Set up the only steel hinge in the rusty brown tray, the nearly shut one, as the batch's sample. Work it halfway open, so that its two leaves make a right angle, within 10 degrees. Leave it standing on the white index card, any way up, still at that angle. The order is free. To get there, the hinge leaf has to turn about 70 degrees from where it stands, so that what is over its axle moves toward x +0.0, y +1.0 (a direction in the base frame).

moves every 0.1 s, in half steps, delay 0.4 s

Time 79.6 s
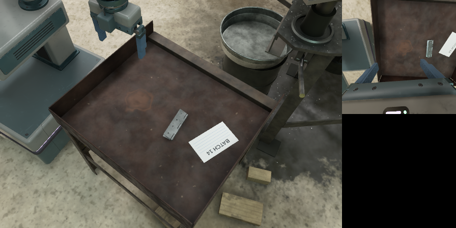C559 R470633381500600500586499450110e398528403

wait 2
Re505500515
Re509498522
R503502499499500497460
R510514489495500490460
R520526480490500481460
R529538472484500473460
R535544468482500468486
R537546467480500467500
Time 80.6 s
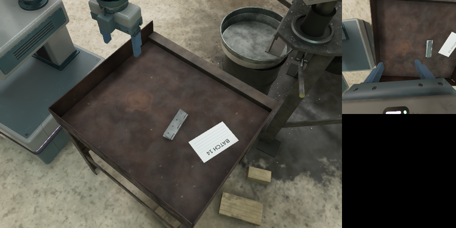C559 R470633381502600499586498449070e399528406

R537546467480500467500
R537546469480500465500
R536548466480500465500
R535548468480500465500
R536546470480500465500
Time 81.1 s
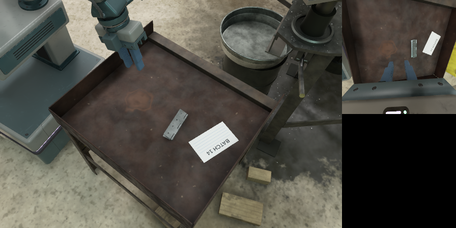C559 R478643374524596486583472451028e402529406

R533546472480500465500
R533546472480500465500
R532548471480500465500e557572508
R530546475480500467500
R524542479483500471500
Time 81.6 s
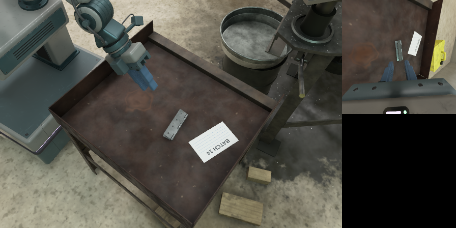C559 R488656364553579469568438460028e412538410

R520534486485500476500
R515526488488500481500
R510518495492500487500e517536489
hold
R501502498499500497500
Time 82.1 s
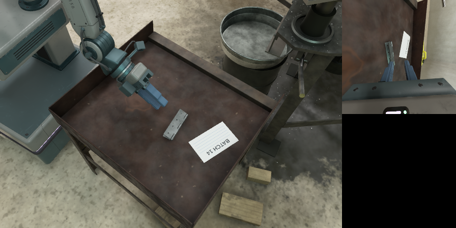C559 R496668358572555458547416472028e426556412

hold
hold
R508516496
R518532492500502500500
R516532491
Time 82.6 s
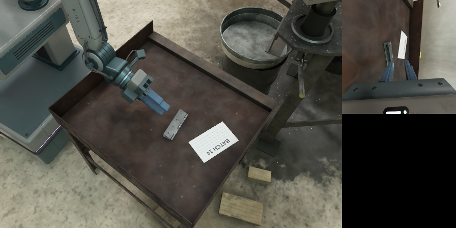C559 R498671357576547456541412477028e430563411

R510516495
hold
hold
R500500500
hold
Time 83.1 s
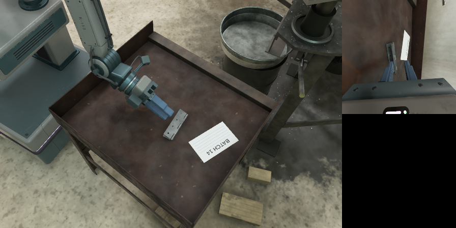C559 R501676355576547455540412476028e432569410

R500502500
R503506499
R506510496
R509512493
R511510493
R511506493e505512504
R510502495
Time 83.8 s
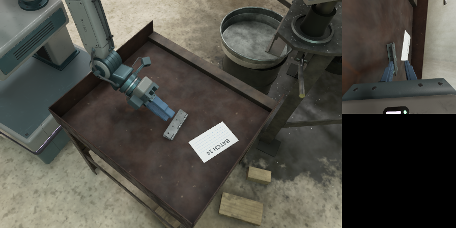C559 R501677355576547455540412476028e433570409

R510500495
R508502496
R505504498
R503506499501500503500
R503508499508500513500
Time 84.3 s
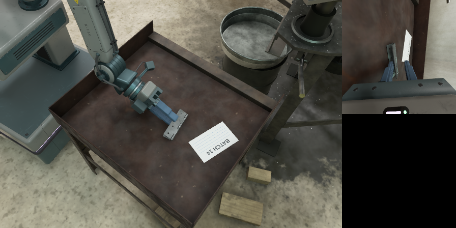C559 R504679353576547455540412476028e434573409

R505510498515500524500
R505512498517500529500
R505512498518500532500
R505512498518500532500
R505514498518500532500
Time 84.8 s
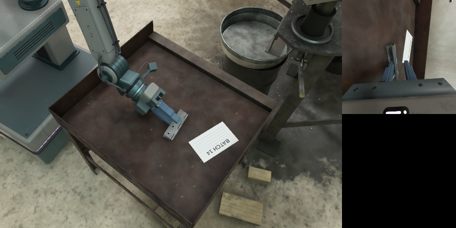C559 R506680353574550456544414475027e434573408

R504516499518500532500
R504516499518500532500
R503518499518500532500
R503518499519500530500
R503518499519500530500
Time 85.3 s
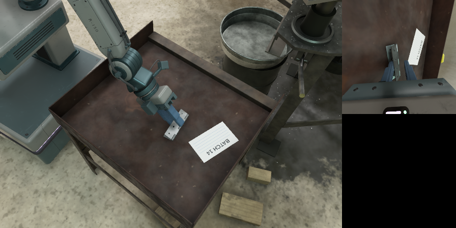C559 R507682352559573465563431463026e430568401

R503520499519500530500e504554465
R503520499518500532500
R503520499518500532500
R504520499517500529500
R503520499516500527500
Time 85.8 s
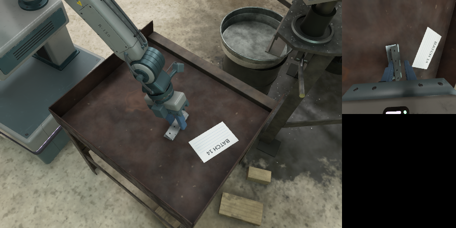C559 R508683351533592480580462453027e428573392

R502516501511500517500
R500514500
hold
hold
R492512506501500503487
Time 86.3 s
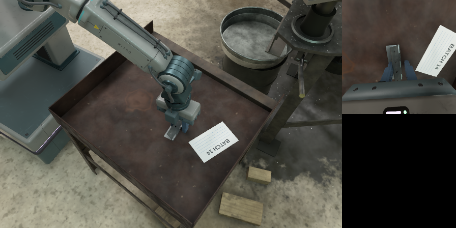C559 R508685351505600496586494449028e431594387

R481510512502502505500
R475510517504502508500
R473510516505500510500
R476510515507500511500
R479512512507500511500
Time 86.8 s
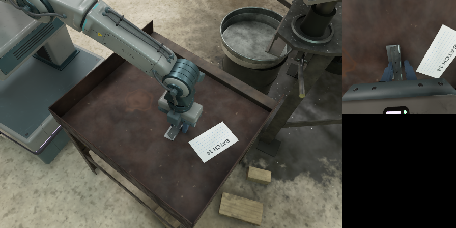C559 R508685351502600499586498449024e431598387

R487512508
hold
hold
hold
R497512503501500503492
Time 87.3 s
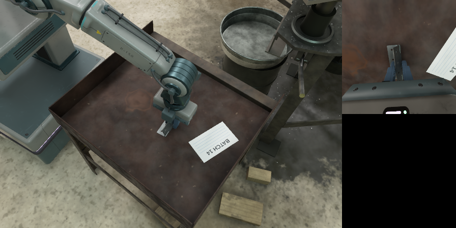C559 R502686354494600503585507449016e431596387

R499512502503500503492
R499508502
R499502502502500501492
R499500502500500500500
hold
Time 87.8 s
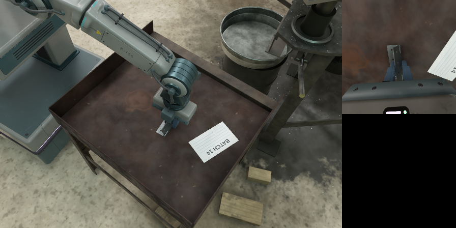C559 R502686355494600503585507449008e431596387

hold
hold
R499494497512502491514
R498488495524502481500
R495486490528502476500
R496488492528502476500
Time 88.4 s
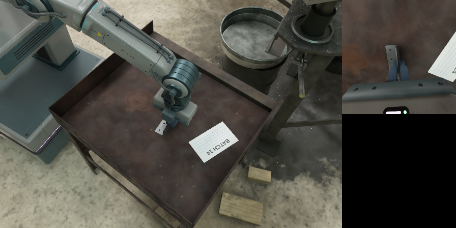C559 R502685355492600505585509449006e431598386

R496490494530502477500
R496490492530502477500
R496492492530502477500
R496494492530502477500
R496494492530500477500
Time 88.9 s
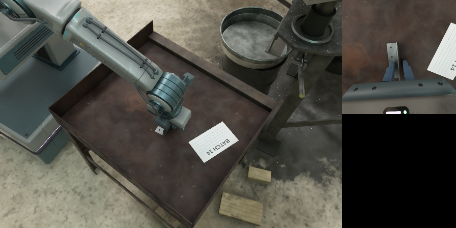C559 R501684354505598520586506449020e425592377

R496496492530500477500
R496498492530500477500
R496498492527500478500
R498498495517500487500
hold
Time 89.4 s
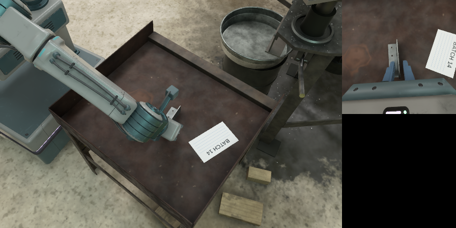C559 R500681351527584547586500449020e415595364

hold
hold
R500500500500500500479
hold
hold
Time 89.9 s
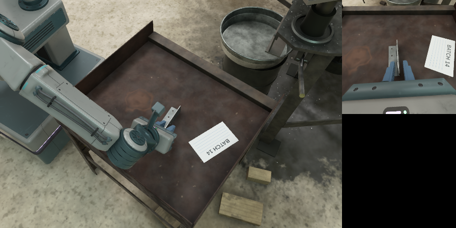C559 R500681350539570561586497449020e410604358

hold
hold
R497490501
R500480500500502500500
R513472492500512500500
R528472487498524499500
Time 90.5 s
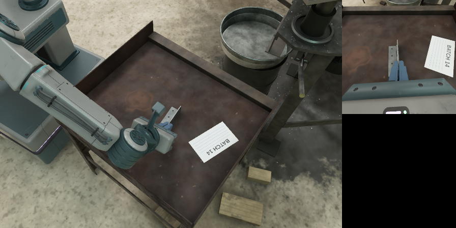C559 R500681350538570561586497449001e410604358

R542478479499532497500
R550484473499536497500
R552494472498536499500
R554494473498536499500
R554498473499536497500
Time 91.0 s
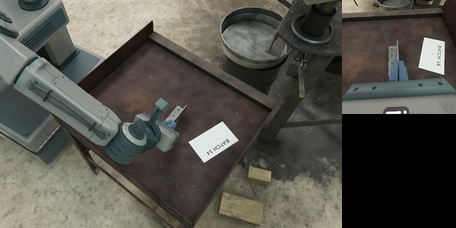C559 R503676349543570557581497441001e409599357

R555502471499538497500
R553506470498538499500
R552510474498536499500
R540514478498532499500
R529516483499524497500
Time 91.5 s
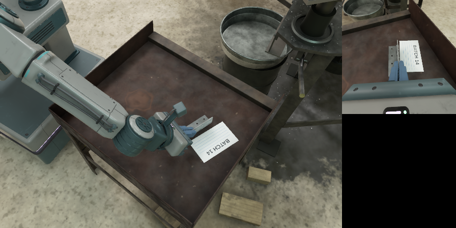C559 R518674341562570537555495417001e412598360

R514510490499514497500
hold
R501496498
hold
hold
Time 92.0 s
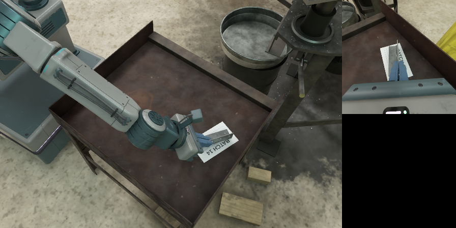C559 R528678335570569518530494405001e417603365

hold
R498502499502500501500
R496506501
R496510501502500501500
R498510499
R500512500
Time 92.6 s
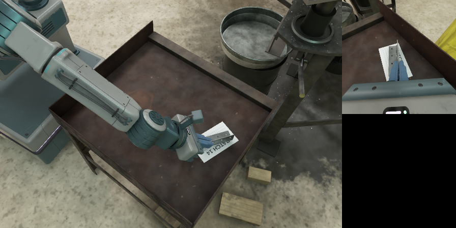C559 R529678334570569517529494405001e417603365

R500510500
hold
R500498500
hold
hold
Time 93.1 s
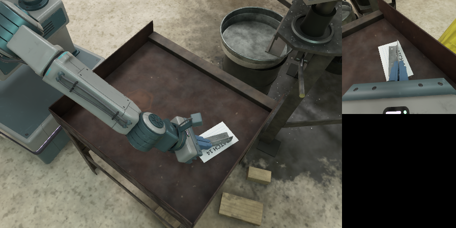C559 R528680334570569518529495404001e417606366

hold
hold
hold
R500500500500500500521
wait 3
R494490500
R486472497
R477444492
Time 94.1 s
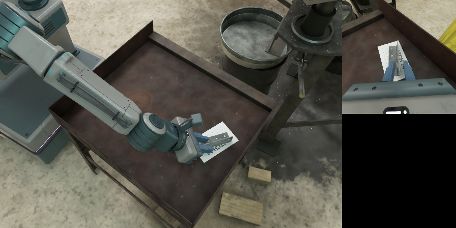C559 R528681334570569518529495404022e418606366

R466420488
R458400487
R456394486
R459402490
R464416489
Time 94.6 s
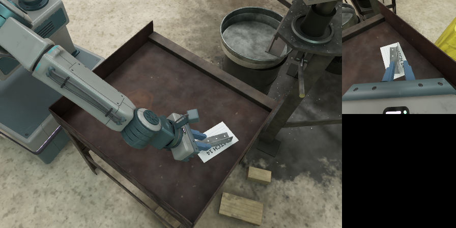C559 R525673334570569518529495404022e415598363

R473440492
R488470498
hold
R500500500
hold
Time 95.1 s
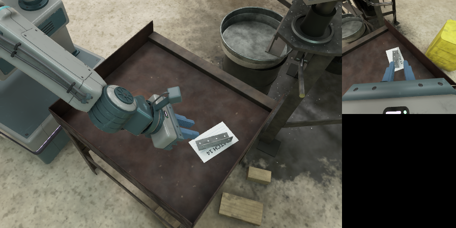C559 R514648330570569517529495404022e404573360

hold
hold
hold
R500500500
hold
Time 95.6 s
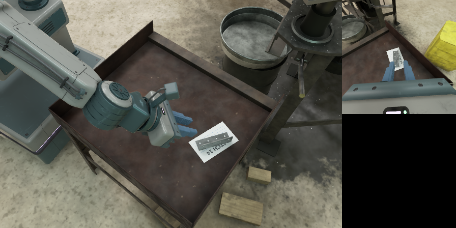C559 R513646330570569518529495404022e403570360

hold
hold
hold
hold
hold
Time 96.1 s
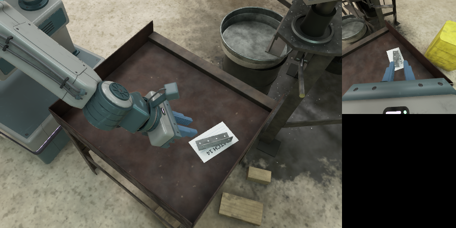C559 R513646330570569518529495404022e403570360

done
